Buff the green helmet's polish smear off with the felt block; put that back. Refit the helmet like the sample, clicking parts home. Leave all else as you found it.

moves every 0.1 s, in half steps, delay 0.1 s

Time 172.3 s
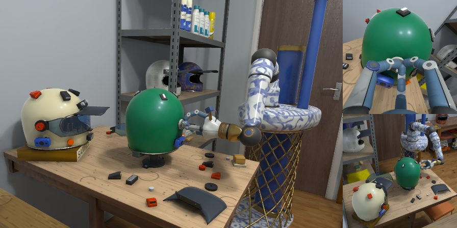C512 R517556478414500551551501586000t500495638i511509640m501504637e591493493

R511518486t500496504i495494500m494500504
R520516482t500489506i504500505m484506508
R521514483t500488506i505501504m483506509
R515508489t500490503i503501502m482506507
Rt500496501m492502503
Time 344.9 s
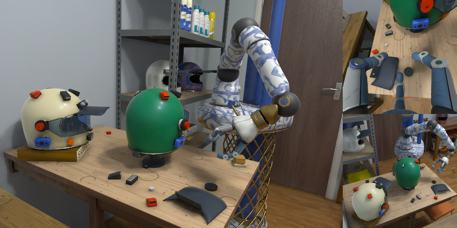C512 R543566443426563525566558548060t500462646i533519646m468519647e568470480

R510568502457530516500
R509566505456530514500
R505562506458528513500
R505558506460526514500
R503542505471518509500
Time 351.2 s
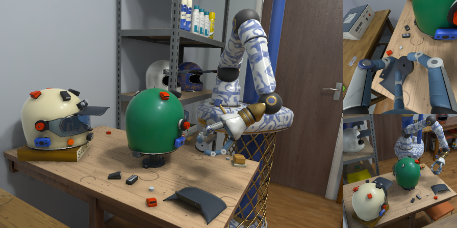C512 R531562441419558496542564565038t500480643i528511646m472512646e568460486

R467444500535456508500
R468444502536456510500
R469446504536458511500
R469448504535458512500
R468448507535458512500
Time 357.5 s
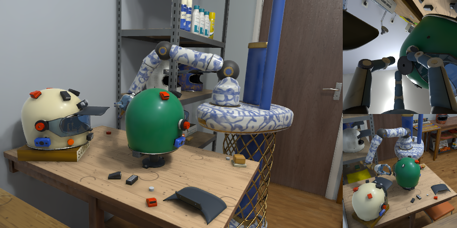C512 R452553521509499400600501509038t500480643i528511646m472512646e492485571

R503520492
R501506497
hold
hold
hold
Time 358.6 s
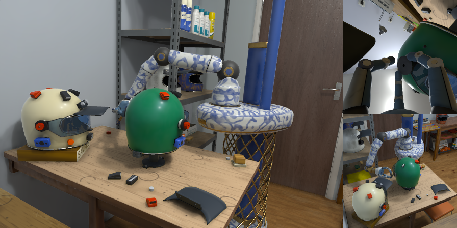C512 R451557518513498401599500513038t500480643i528511646m472512646e490493570

R497500488
R501500493
R505500496
R505500496
R505498497
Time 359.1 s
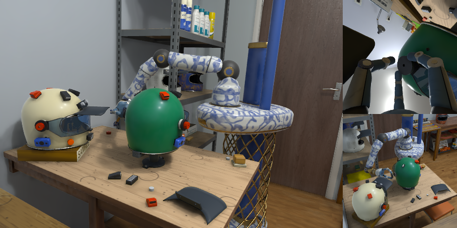C512 R450557515515497401599499515038t500480643i528511646m472512646e489495568

R504498498
hold
hold
hold
hold
R503500501
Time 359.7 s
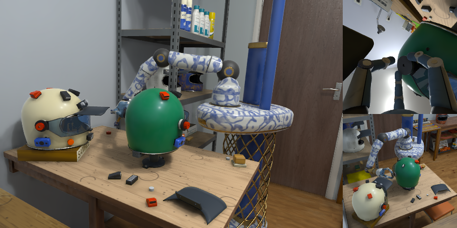C512 R451557515515498401599499515038t500480643i528511646m472512646e489494568

hold
R502500499
R504500498
hold
R502498499
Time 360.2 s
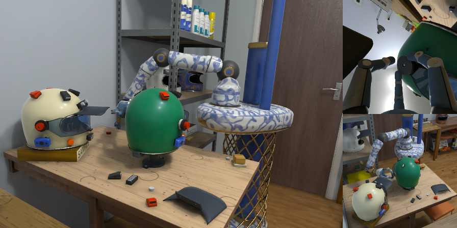C512 R451557514515497401599499515038t500480643i528511646m472512646e490494568

hold
hold
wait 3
R501500502
hold
hold
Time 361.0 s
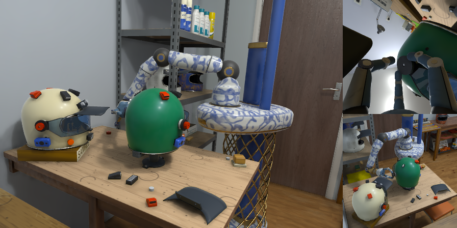C512 R451557514515498401599499515038t500480643i528511646m472512645e490494568

R504500500
R506500499
R509500496
R511498495
R509498496
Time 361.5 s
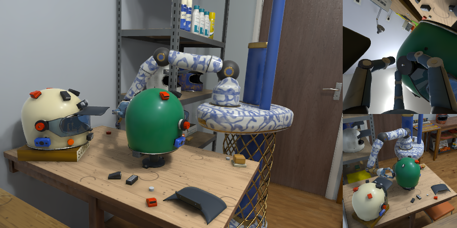C512 R453557513515497401599499515038t500480643i528510646m472511645e490493567

R507500497
hold
hold
hold
Rt500498500i491498497m509498497
Rt500492502i496502499m504502499
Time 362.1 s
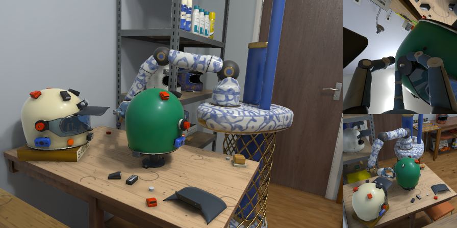C512 R454557513515498401599499515038t500480643i528510646m472511645e490492567

Rt500486503i503506501m498505501
Rt500486503i505507501m495506501
Ri505507501m496507501
Ri503506500
R500498500t500498500i501503500m499502500
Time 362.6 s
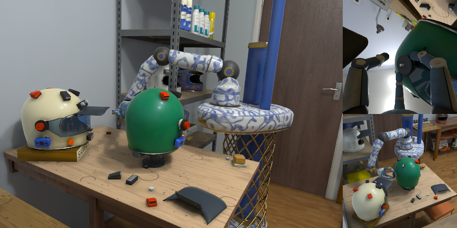C512 R454557513515498401599499515057t500464647i532517647m468517646e490492567

hold
hold
hold
hold
R498500501
hold
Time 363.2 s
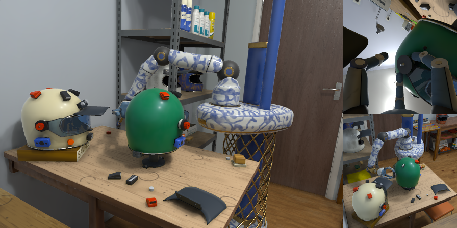C512 R454557513515498401599499515060t500462647i533519646m467519646e490492567

R499500503
R498500505
R495500509
R494500512499500498500
R496500515
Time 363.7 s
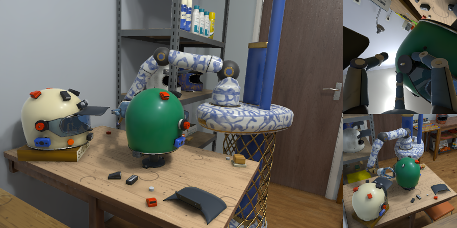C512 R453557514515498401599499515060t500462647i533519646m467519646e490492568

R497500512
hold
hold
R500500500
hold
R497504504503504501500t500506500i495497500m505498500
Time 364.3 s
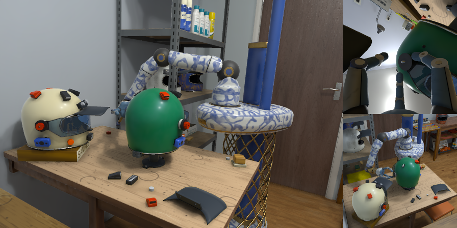C512 R452557516515497401599498515060t500462647i533519646m467519646e490494569

R493512508504510500500t500511500i491494500m509495500
R484524518507522501500t500503499i496498499m504498499
R477538531512538503500t500501500i499500500m501500500
R476544547519550502500t500503500i497498500m503498500
R478540557523552502500t500504500i497498500m503498500
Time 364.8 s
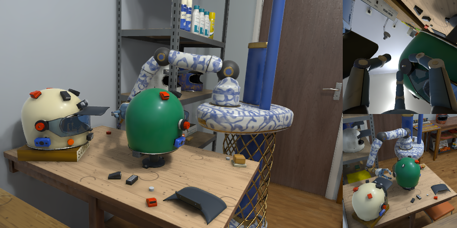C512 R449563520499503400600499499047t500469646i527516646m473516646e490492571

R482532564526552503500t500506498i492495498m507496498
R486524569529550506500t500501500i498499500m502499500
R491520573534548506500t500502500i498499500m502499500
R494516576537544507500t500499501i502501501m499501501
R495512578539542508500t500502500i497498500m502499500
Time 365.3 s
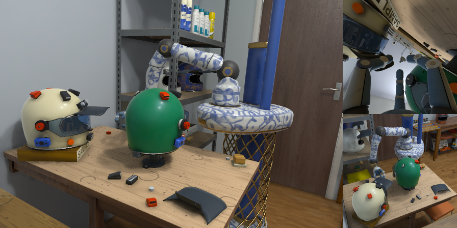C512 R443572538454524415588509454036t500474646i522513646m477513646e495480577

R494510580544538508500t500499501i501501501m499500501
R492510581546534509500t500499500
R490510578549530510500
R487512575551526509500
R484516569553522508500
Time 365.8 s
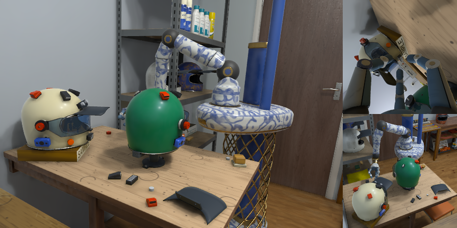C512 R440575561427547450567538437038t500473646i523514647m477513647e499468574

R479522563555518509500
R472526558556516511500
R467532551556514511500
R462540545558514510500
R455548537557512508500
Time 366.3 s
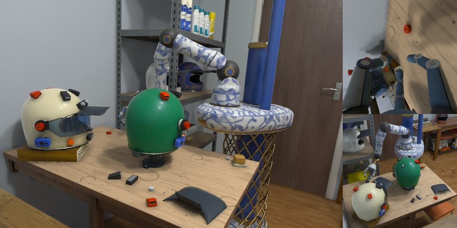C512 R434582579417555489553571454038t500473646i523514647m477513647e496471562

R449554529556512506500
R453548518547510506500
R465536506533508504500
R479520501520504504500e498546450
R489508496508502503500e501522473
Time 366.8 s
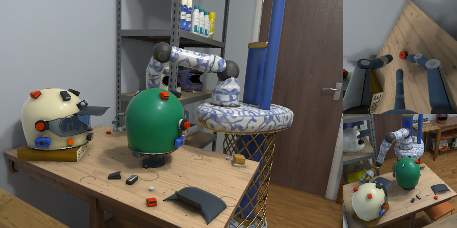C512 R424594587415550520547587484038t500473646i523514647m477513647e490490544

Re501508488
hold
hold
hold
hold
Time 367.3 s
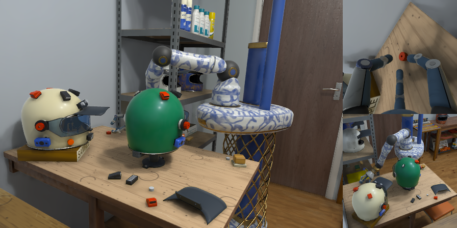C512 R423595587415548522546588486038t500473646i523514647m477513647e491493540

R500500500
R498500501
R492504502
R484510503
R470516507
R462520509
R467520509
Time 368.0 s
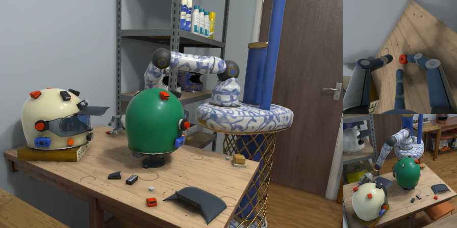C512 R418598588415548522546588486038t500473646i523514647m477513647e490495541

R475516508
R485510505
R492506502m500501500
hold
hold
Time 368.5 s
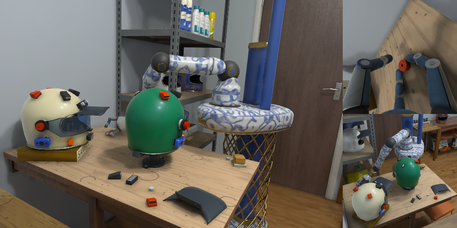C512 R413601590415548522546588486037t500473646i523512646m477511646e489500543

R500500500t500502500i497500500m503501500
R501498502t500508500i495499500m505499500
Rt500510500
R500498500t500505500i495498500m504498500
Rt500499500i498500500m501500500
Rt500501499i494497498m506498498
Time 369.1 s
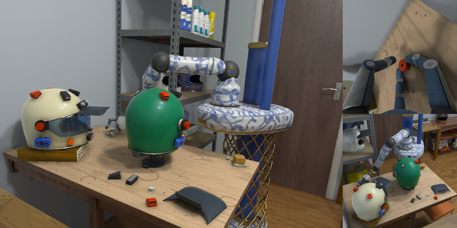C512 R413601590415548522546588486027t500481646i520511647m480511647e489500543

Rt500506497i490495495m511495495
Rt500510496i486492493m515493493
R504498500
R510494498
R525484492t500501499
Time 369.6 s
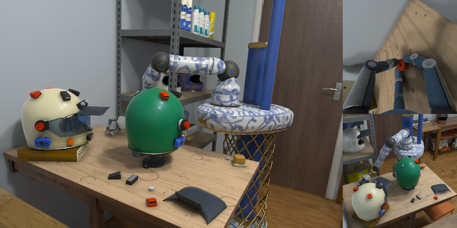C512 R414600590415548522546588486018t500489643i519506646m481506646e489500543

R538476491
R538478491e506468493
R530482493
R516492497
hold
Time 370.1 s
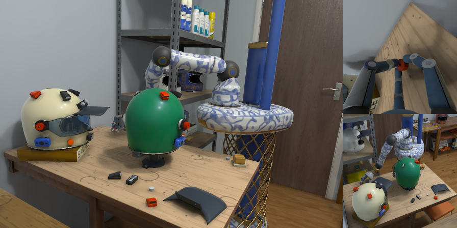C512 R422596588415548522546588486017t500490642i519505645m481506646e490493541

hold
R500500500
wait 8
R505488497495498498500
R512474492488498497500
R523452483473496495500
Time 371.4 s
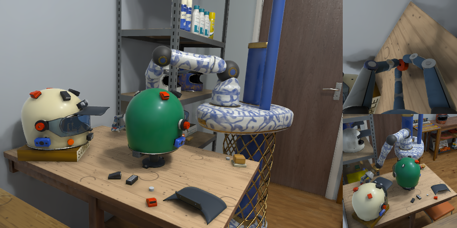C512 R422595587415549521546587485017t500490642i519505645m481506646e491491541

R533436471461494492500
R539434461453492489500
R542440449450488488500
R543448437451486486500e540416570
R542458429450484484500
